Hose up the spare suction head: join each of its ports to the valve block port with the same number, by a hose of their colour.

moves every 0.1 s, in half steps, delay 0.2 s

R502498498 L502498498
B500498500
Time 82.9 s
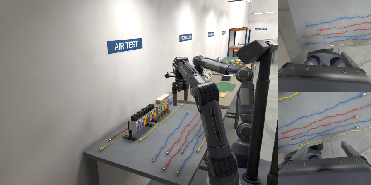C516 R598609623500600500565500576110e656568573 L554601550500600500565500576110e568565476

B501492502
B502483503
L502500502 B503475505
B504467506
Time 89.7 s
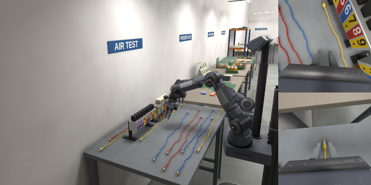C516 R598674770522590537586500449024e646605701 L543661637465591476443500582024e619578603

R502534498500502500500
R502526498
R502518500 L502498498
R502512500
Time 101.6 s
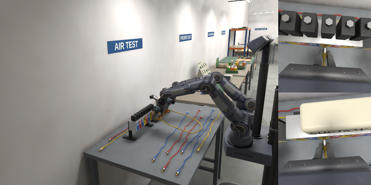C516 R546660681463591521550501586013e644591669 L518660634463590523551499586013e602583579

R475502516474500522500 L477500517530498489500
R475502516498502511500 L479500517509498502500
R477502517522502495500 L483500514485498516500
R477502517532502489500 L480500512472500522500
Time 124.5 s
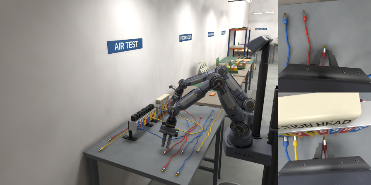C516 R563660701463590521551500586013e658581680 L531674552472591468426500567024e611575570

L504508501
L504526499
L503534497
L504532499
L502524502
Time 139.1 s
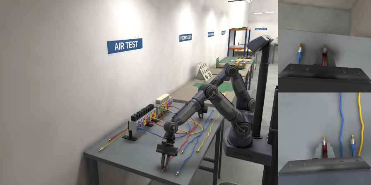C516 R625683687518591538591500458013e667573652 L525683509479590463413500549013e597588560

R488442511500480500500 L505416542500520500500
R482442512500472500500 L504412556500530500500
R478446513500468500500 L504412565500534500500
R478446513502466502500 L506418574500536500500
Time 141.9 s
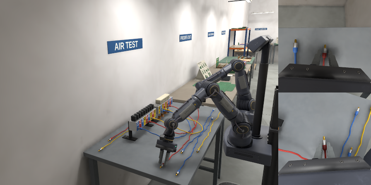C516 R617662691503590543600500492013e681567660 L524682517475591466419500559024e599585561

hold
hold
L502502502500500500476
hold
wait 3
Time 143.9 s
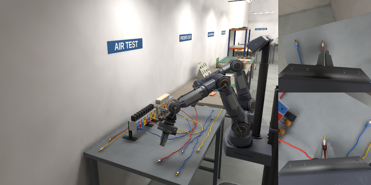C516 R608659696493590542599500516013e680567664 L524658534466590474440500580000e616574560

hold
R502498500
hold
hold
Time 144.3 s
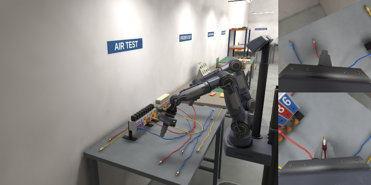C516 R603657698488590541596500528013e679567666 L525652545463590480453500588000e621571560

L501514487500494500524
L498532472500486500500
L496550454500478500500
L494562444500472500500
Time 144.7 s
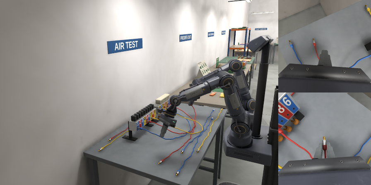C516 R603657698488590542596500528013e679567666 L525653544463591479451500587000e620572560

L493568440500470500500
L495562446500472502500
L497548456500476502500
L500532469500484500500
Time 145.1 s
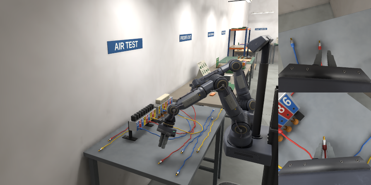C516 R603658698488590542596500528013e679567666 L523666533468591473436500577023e611577562

L501516485
L501502496
hold
hold
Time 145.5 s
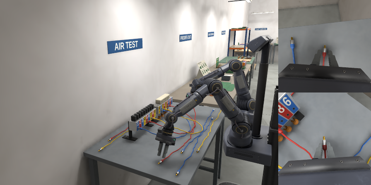C516 R603658698488590542596500528013e679567666 L522675526472591469426500568024e604581563

L502516502
L502532502
L502536502
L502528502
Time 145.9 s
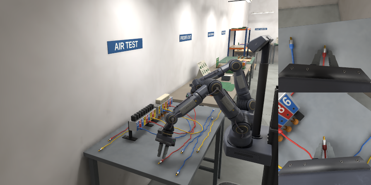C516 R603657698488590542596500528013e679567666 L522677526472591469427500568024e603581563

L502520502
L504514501
L504506501
hold
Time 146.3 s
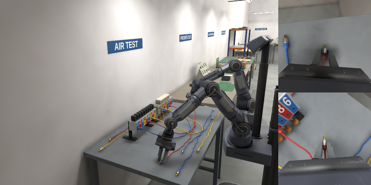C516 R603658698488590542596500528013e679567666 L522683526472591469427500568024e600584564

hold
L502502502500500500476
hold
hold
R502498500
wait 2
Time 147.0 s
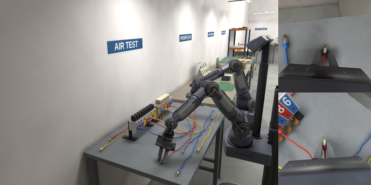C516 R603658698488590542596500528013e679567666 L522683526471591469427500568017e600584564

R500498502500498500500 L503490503
R497496505500494500500 L504468509500502500500
R491494508500492500500 L505442523500510500500
R488494509500488500500 L507422541500520500500
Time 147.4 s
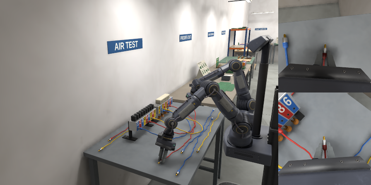C516 R603657699487590541596500529013e679567666 L522682527471591469427500568013e600584564

R484494510500486500500 L506412556500528500500
R480492512500482502500 L507412562500532500500
R477490515500480502500 L508420568500534500500
R477490515500480500500 L509428580500536500500
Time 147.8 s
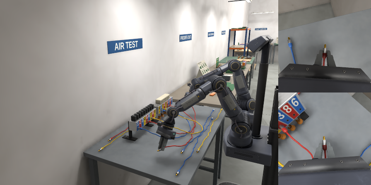C516 R599656700484590540593500537013e678568667 L523666536467591474439500579013e610577563

R476490513498480500500 L509444590500536500500
R474490514498480500500 L511460600500536500500
R477490515500480500500 L512476604500534500500
R477492515500480500500 L513488608500534500500
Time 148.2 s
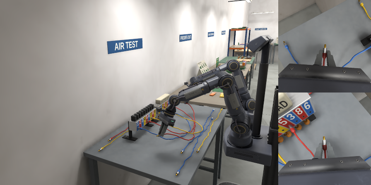C516 R593654704478590537586500551013e677569671 L524652554461590484462500592013e620571561

R476490513500480502500 L513494608500534500500
R476490513500480502500 L513496610502534500500
R476490513500480500500 L514496612502534500500
R476490513500480500500 L514496612500534500500
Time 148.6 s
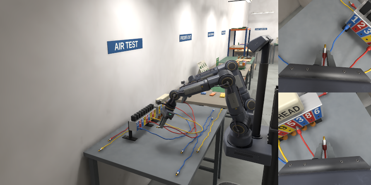C516 R588653707472590533577500563013e676570674 L526650577458591494487500599013e623570562

R476490513500480500500 L514498612500534500500
R476492513500480500500 L515498607500534502500
R474498514500480500500 L515496607502534502500
R475504516500480500500 L515496607502532500500
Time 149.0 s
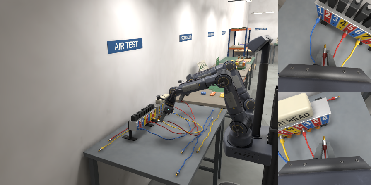C516 R582651709468590529567500574013e674572678 L529650601458591505512500599013e621570566

R475514516500484500500 L515498607500532500500
R474524514500486502500 L513502608500534500500
R478530511500488502500 L504514595500530500500
R482528510500492500500 L488534570500522500500
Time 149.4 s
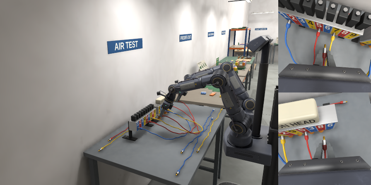C516 R576653713465590524556500583013e670575683 L531650625460590515536500593013e617572572

R486526509500494500500 L479546547502514502500
R491520506 L479544527502508502500
R497510503500498500500 L486530511
R500502500 L495512503
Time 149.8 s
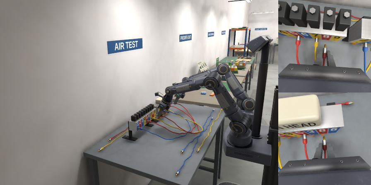C516 R572659715463590522551500586013e666578685 L528657639463590521550500587013e610577581

hold
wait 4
L502498498
hold
hold
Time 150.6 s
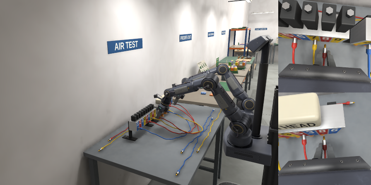C516 R571660715463590522551500586013e664579686 L527660640463590522550500586013e607579582

hold
R496498501 L495498503500502498500
R490498502500502500500 L489496506
R489498504 L487498507
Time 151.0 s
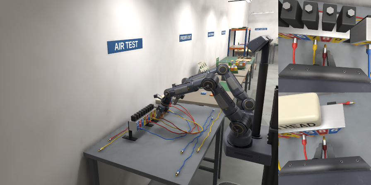C516 R571660715463590522551500586013e664579686 L527660639463590522550500586013e607579582

R489496506 L489498506
R490498508 L488498509
R488500509 L488498509
L489500506500500502500
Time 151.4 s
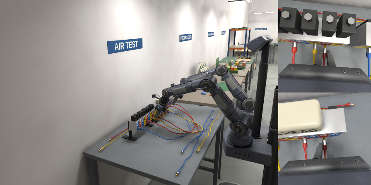C516 R568660716464591522551500586013e662581686 L524660641464591522551500586013e605581584

hold
hold
hold
R487500507488500511500 L490500508513500495500
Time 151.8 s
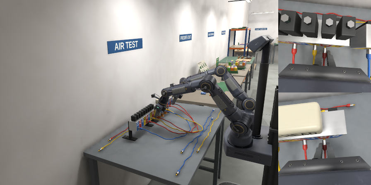C516 R567660717464591522551500586013e661582687 L523660641464591521551500586013e604582585

R480502510473500518500 L482500512528500486500
R478502511468500523500 L479502515533500483500
R476502513474500522500 L477502517530498487500
R478502513497500507500 L477502517509498502500
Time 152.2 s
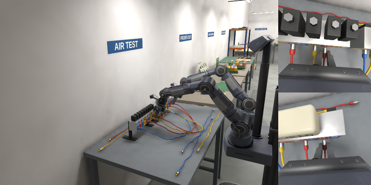C516 R567660717458590510551515585013e662583691 L522660642472590532551485585013e601584582

R480502512521502491500 L475502516485498517500
R480502512532502487500 L475502516474500524500
R480502512534500487500 L475502516473500526500
R478502513534500487500 L477502515472500524500
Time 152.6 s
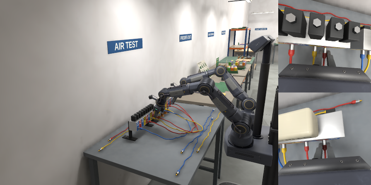C516 R566660718459590511551513585013e662584694 L522660642471591530550487585013e599586581

R479502515530500489500 L478502513476500522500
R476502513509500502500 L479502515498502509500
R478502513485500517500 L479502515522502495500
R476502513472500524500 L479502515534502489500
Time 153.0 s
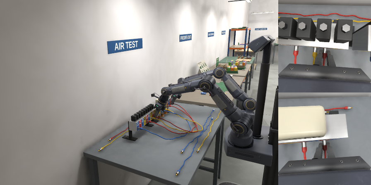C516 R566660718470591529551489585013e656585684 L521660642461591512550510586013e603584591

R476500513474500524500 L479500515532500489500
R476502513498502511500 L477500515511500502500
R478500513520502498500 L478500513487500517500
R487500507520502496500 L489498506485500516500
